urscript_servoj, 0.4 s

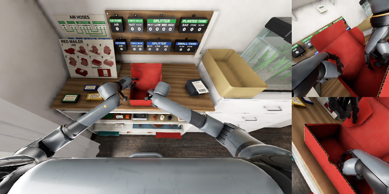R joints 26 33 -53 108 20 -73 46, 511 -45 821, -14 -3 -99, 94 30 -14, 0, tips 35 77 95, 30 111 120, 6 40 65, -13 38 59. L joints 12 43 -39 116 10 -38 36, 572 97 905, 36 -20 -91, -81 43 -41, 0, tips 36 -77 94, 30 -111 121, 6 -40 65, -13 -38 59. Torso joints 679. Base. Head 0 55. Camera 119 0 1424, 57 0 -82, 0 -100 0
servoj([0.4477, 0.5801, -0.9299, 1.8923, 0.3555, -1.2791, 0.8111]) # right
rq_move(255) # right
set_thumb([0.035, 0.077, 0.095]) # right
set_index([0.030, 0.111, 0.120]) # right
set_middle([0.006, 0.040, 0.065]) # right
set_ring([-0.013, 0.038, 0.059]) # right
servoj([0.2081, 0.7587, -0.6882, 2.0257, 0.1749, -0.6708, 0.6279]) # left
rq_move(255) # left
set_thumb([0.036, -0.077, 0.094]) # left
set_index([0.030, -0.111, 0.121]) # left
set_middle([0.006, -0.040, 0.065]) # left
set_ring([-0.013, -0.038, 0.059]) # left
set_torso([0.679])
set_base([0.000, 0.000, 0.0000])
set_head([-0.0017, 0.9608])

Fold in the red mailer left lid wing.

servoj([0.4645, 0.5669, -0.9399, 1.8518, 0.4015, -1.3128, 0.7944]) # right
set_thumb([0.036, 0.077, 0.094]) # right
set_index([0.028, 0.095, 0.125]) # right
set_middle([0.006, 0.040, 0.064]) # right
set_ring([-0.013, 0.038, 0.060]) # right
servoj([0.0873, 0.8486, -0.6361, 2.1449, 0.1731, -0.6565, 0.6354]) # left
set_thumb([0.036, -0.078, 0.095]) # left
set_index([0.030, -0.113, 0.120]) # left
set_base([0.000, 0.000, 0.0001])
